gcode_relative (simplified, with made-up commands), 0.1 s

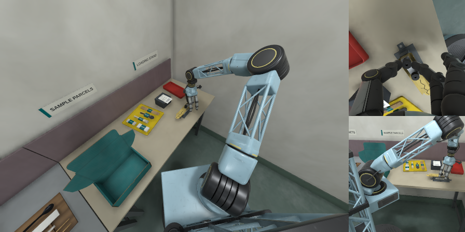R 760 -60 84, 0 0 -100, -98 -20 0, 22, tips 0 -24 175, 30 95 176, 0 21 178, -30 95 176. Camera 16 191 818, 63 -10 -77, -15 -99 0

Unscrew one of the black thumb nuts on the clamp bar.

G91 G1 X-0.3 Y0.0 Z0.9 A0.0 B0.0 C-8.2 S22.0
M100 (thumb) 0.0 -1.1 0.1
